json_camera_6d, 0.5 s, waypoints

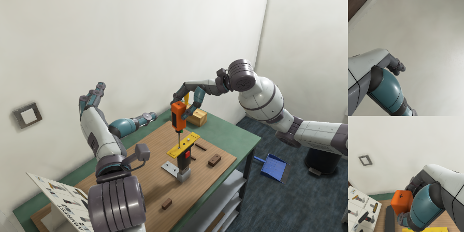R 23 -17 918, -56 82 13, -58 -49 65, 36, tips 22 30 153, 30 85 154, 6 86 154. L -117 -29 591, 32 -49 81, 88 47 -7, 119, tips 21 13 152, 30 -130 154, 6 -130 154. Camera 968, -3 -80 -61
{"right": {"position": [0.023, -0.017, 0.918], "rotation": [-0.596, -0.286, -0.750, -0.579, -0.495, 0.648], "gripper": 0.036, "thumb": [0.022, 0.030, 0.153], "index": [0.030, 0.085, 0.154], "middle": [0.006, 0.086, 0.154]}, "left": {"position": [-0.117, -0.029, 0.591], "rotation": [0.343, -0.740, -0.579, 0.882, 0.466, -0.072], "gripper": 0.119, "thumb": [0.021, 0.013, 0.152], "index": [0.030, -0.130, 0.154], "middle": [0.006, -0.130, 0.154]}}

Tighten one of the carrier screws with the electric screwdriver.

{"right": {"position": [0.022, -0.013, 0.921], "rotation": [-0.604, -0.287, -0.743, -0.574, -0.490, 0.656], "gripper": 0.021, "thumb": [0.024, 0.063, 0.142], "index": [0.029, 0.063, 0.148], "middle": [0.006, 0.074, 0.151]}, "left": {"position": [-0.118, -0.029, 0.592], "rotation": [0.343, -0.740, -0.579, 0.882, 0.465, -0.072], "gripper": 0.119, "thumb": [0.021, 0.013, 0.152], "index": [0.030, -0.130, 0.154], "middle": [0.006, -0.130, 0.154]}}
